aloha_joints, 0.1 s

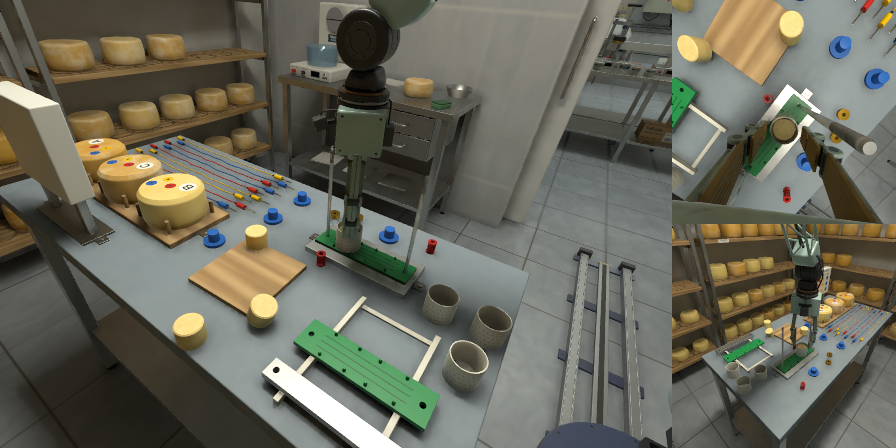R joints -13 45 96 0 38 -17, 832 187 100, 0 0 -100, 50 -86 0, 67. Torso joints 164. Base. Camera 529 717 496, 45 -70 -56, -82 -57 6
[-0.230, 0.789, 1.678, -0.002, 0.671, -0.296, 0.38, 0.164, 0.000, 0.000, 0.000]

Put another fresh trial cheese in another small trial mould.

[-0.239, 0.751, 1.663, -0.002, 0.727, -0.287, 0.38, 0.164, 0.000, 0.000, 0.000]
